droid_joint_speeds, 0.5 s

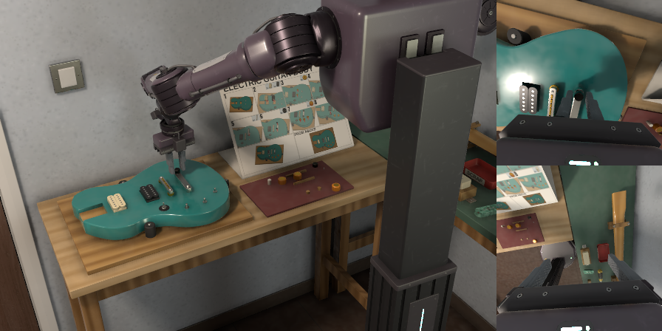R joints -12 120 15 124 -73 25 135, 378 -346 408, 0 0 -100, 0 -100 0, 110. L joints 51 46 -63 57 -72 -20 104, 522 383 100, 0 0 -100, 21 -98 0, 25. Torso joints 923. Base. Camera -990 733 1045, 80 -30 -52, -37 -93 -3

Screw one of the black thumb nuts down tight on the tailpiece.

[0.00, 0.00, 0.00, 0.00, 0.00, 0.00, 0.00, 0.00, -0.08, -0.02, 0.16, -0.01, -0.03, -0.10, 1.12, 1.00, 0.000, 0.000, 0.000, 0.000]
